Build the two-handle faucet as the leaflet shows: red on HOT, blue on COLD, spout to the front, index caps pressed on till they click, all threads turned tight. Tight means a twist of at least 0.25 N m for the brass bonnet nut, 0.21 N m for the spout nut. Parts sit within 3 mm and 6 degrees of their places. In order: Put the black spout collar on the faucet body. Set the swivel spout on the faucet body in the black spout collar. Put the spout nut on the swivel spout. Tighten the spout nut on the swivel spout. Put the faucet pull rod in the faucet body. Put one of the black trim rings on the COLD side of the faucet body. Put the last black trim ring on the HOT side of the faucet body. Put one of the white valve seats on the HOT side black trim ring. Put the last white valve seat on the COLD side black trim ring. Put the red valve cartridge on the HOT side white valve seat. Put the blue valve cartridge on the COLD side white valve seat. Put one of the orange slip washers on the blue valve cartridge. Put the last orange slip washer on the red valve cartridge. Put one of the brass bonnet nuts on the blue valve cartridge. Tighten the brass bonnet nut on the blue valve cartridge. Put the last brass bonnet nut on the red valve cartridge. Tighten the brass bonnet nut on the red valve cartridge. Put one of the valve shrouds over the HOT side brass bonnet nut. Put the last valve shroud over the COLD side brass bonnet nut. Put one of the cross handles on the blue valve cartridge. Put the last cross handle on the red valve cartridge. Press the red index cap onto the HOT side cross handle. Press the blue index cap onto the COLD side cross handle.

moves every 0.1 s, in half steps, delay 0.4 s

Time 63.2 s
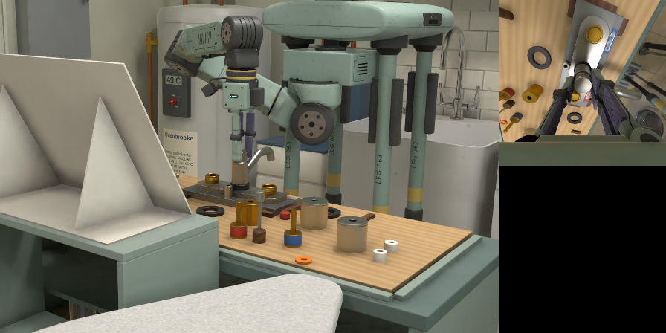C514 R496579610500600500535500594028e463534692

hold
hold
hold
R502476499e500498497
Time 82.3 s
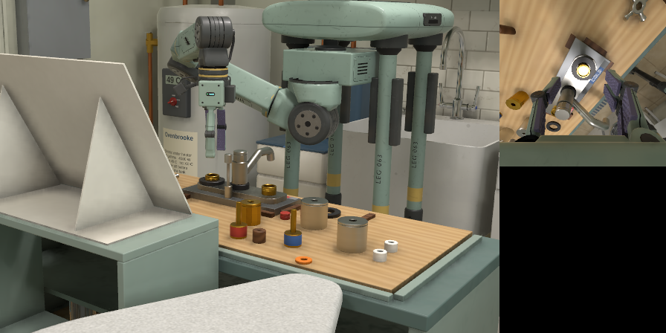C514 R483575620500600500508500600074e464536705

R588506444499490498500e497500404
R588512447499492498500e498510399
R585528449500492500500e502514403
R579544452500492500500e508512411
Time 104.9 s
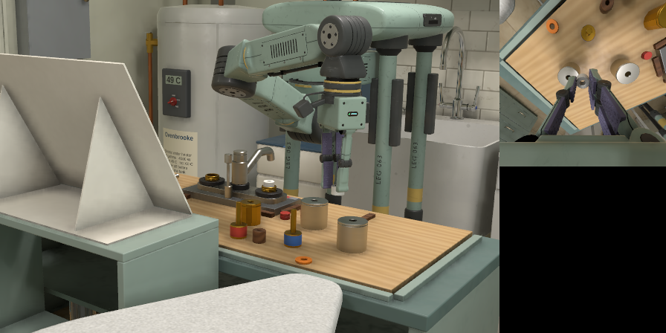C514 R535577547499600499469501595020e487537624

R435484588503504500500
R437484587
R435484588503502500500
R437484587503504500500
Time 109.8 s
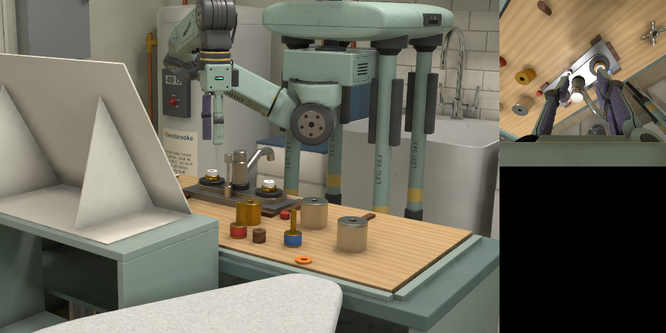C514 R484569605501600501478499598047e462535689

R519524400
R521528398
R521530398
R521530398
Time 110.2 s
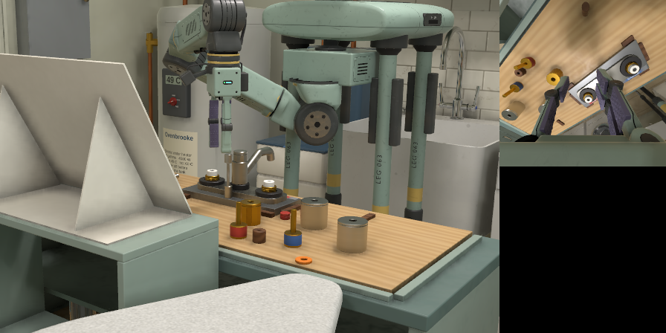C514 R488570586500600501478499598047e464533672

R517528404
R514526422
R511522447
R506514472
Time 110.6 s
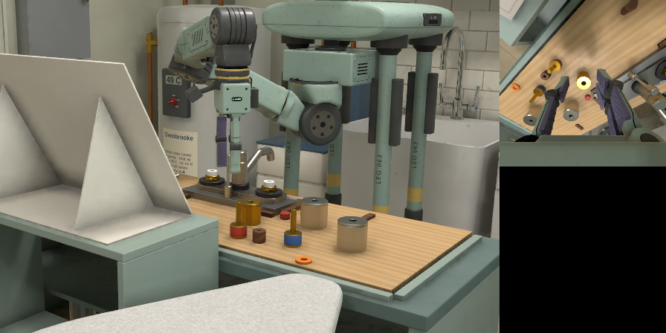C514 R493576565500600501478499598047e469534652

hold
hold
hold
hold
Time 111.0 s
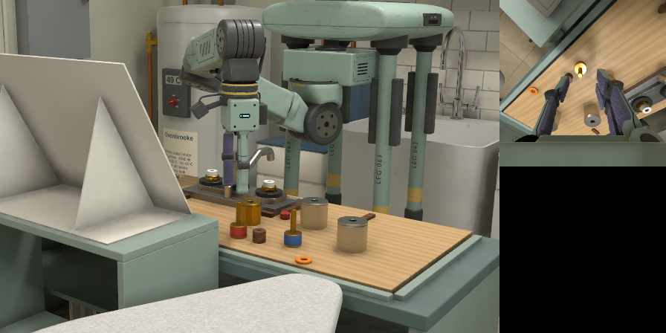C514 R496581549500600500478500598047e476538636

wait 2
R500520500500498500500
R499540498
R499550498
R502548499
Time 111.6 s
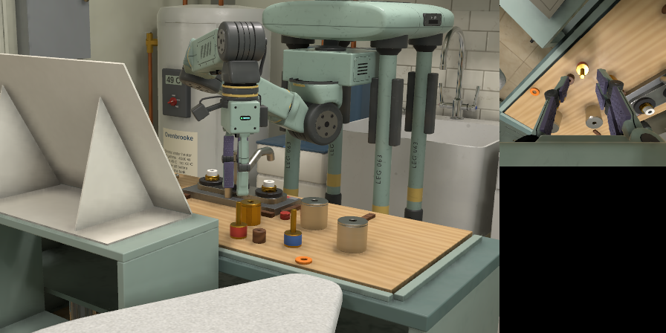C514 R496581549500600500478500598047e476538636

R502552499
R500550500
R500544500
R500536500
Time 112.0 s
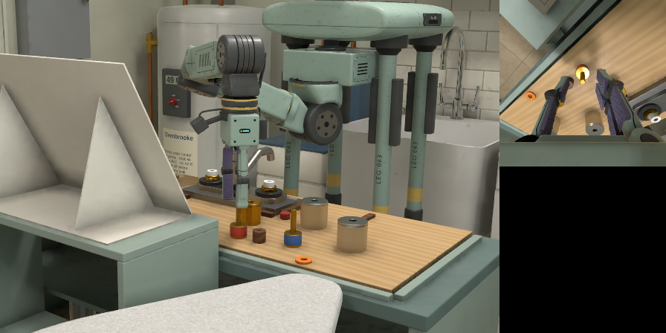C514 R495588549500600500478500597047e475541636

R500520500
hold
hold
R500500500500500500473
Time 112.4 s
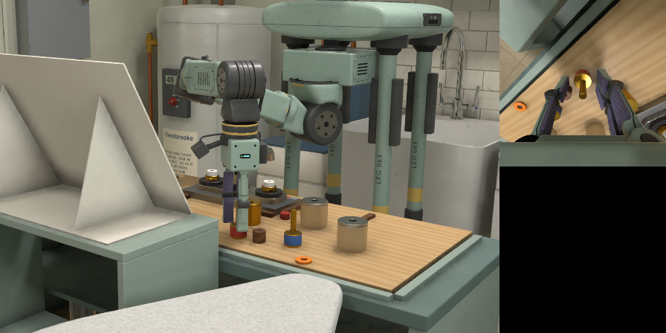C514 R496598549500600500478500597047e473546636

hold
hold
hold
hold
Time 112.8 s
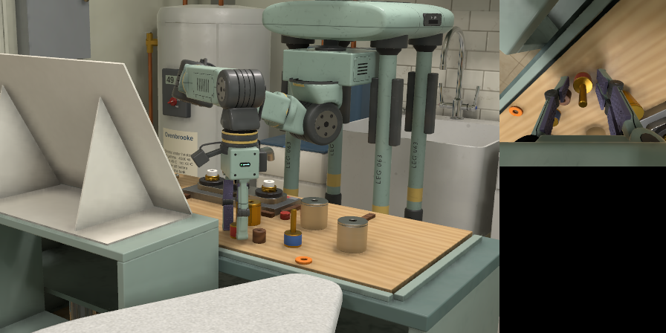C514 R496601549500600500478500597047e472547636

hold
hold
hold
hold
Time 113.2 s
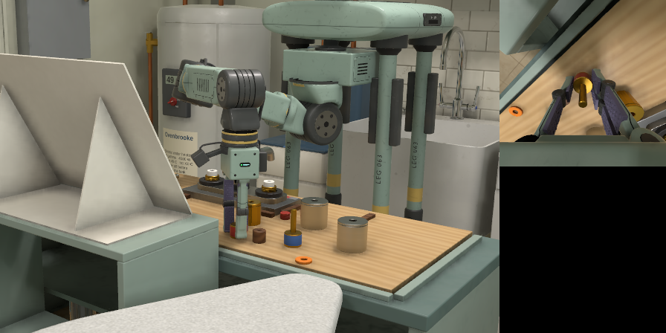C514 R496601549500600500478500597030e472547636

hold
R500474500
R501450504
R507434518
R510434535e498472522
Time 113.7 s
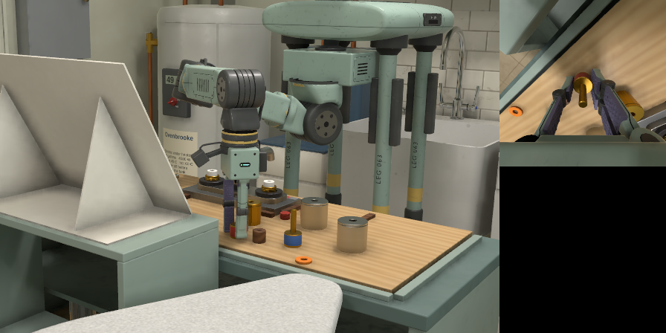C514 R496601549500600500478500597029e472547636

R518448560
R525464582
R531478596
R532484597
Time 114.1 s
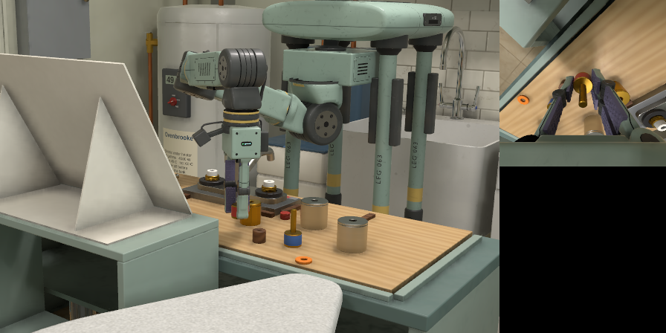C514 R497589553500600499478500597029e473541639

R532490597
R531492596e479496566
R531496596e473524553
R529500593e473530550
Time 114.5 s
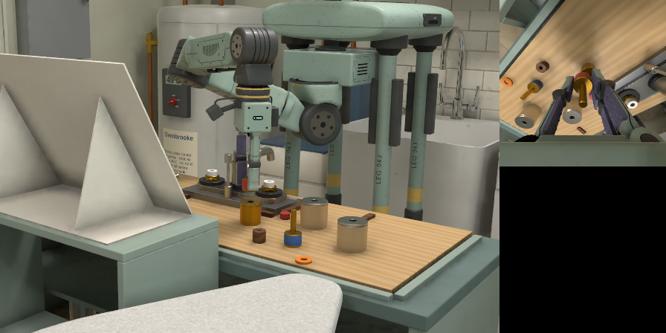C514 R502583569499600499478501597029e469537650

R522512572e483520542
R514520546e490512526
R508516522
R503506507
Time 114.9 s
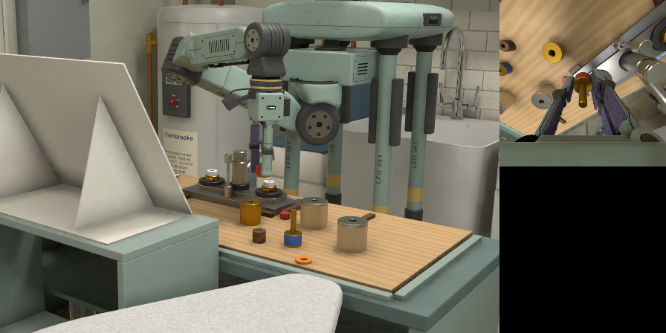C514 R509582590499600499477501597029e464537665

hold
hold
hold
hold
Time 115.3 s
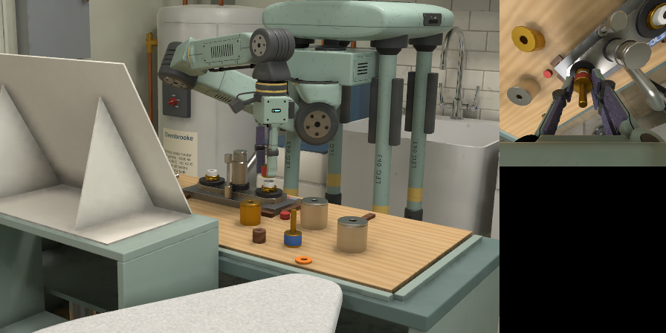C514 R511585599500600500478500597029e461540672

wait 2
R499502498
R499506498
R500510500
R501512502
R500512500
R500510500
